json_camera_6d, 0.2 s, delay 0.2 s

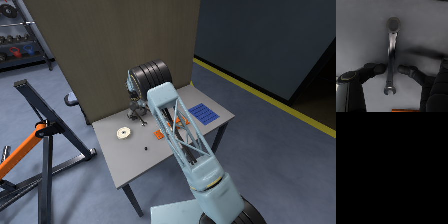R -218 40 1098, 0 73 69, 81 -40 42, 27, tips 0 -27 158, 30 125 157, 0 24 160, -30 124 158. Camera 789, 0 -73 -69
{"arm": {"position": [-0.218, 0.040, 1.098], "rotation": [-0.581, -0.556, 0.594, 0.814, -0.400, 0.422], "gripper": 0.027, "thumb": [0.000, -0.027, 0.158], "index": [0.030, 0.125, 0.157], "middle": [0.000, 0.024, 0.160], "ring": [-0.030, 0.124, 0.158]}}

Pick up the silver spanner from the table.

{"arm": {"position": [-0.218, 0.040, 1.098], "rotation": [-0.581, -0.556, 0.594, 0.814, -0.400, 0.422], "gripper": 0.016, "thumb": [0.000, -0.022, 0.158], "index": [0.030, 0.125, 0.157], "middle": [0.000, 0.017, 0.160], "ring": [-0.030, 0.124, 0.158]}}
